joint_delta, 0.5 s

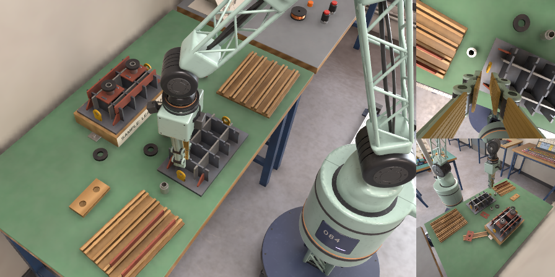R joints 60 17 126 -1 37 16, 303 -482 971, -1 -1 -100, -97 -25 1, 19. Torso joints 21. Base. Camera 878 -60 2001, -52 -31 -80, -54 84 3

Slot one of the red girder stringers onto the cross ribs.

R396557464514482248500 B500500500
